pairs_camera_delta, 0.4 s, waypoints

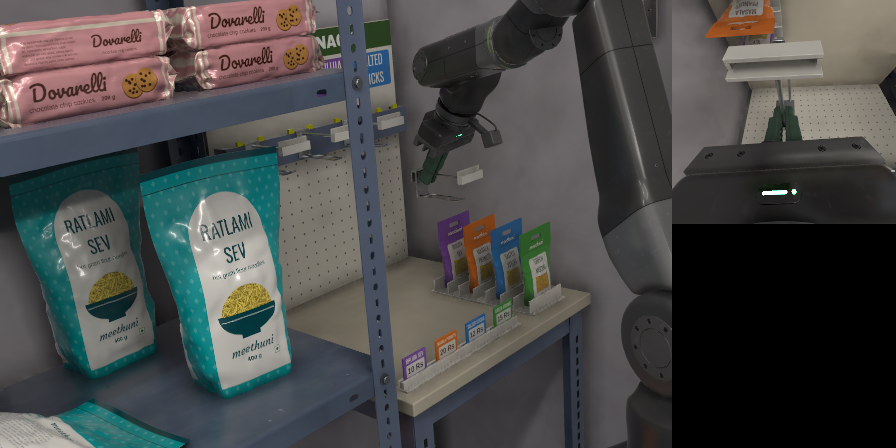R 166 -86 1422, -25 73 63, -70 32 -64, 4. Base. Camera 547, -10 -96 -27

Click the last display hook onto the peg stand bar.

position x=-25 y=-120 z=+75 rotation rx=+0.4 ry=+0.2 rz=+0.1 grip=+2 | base forward=+0 left=+0 turn_left=+0.0
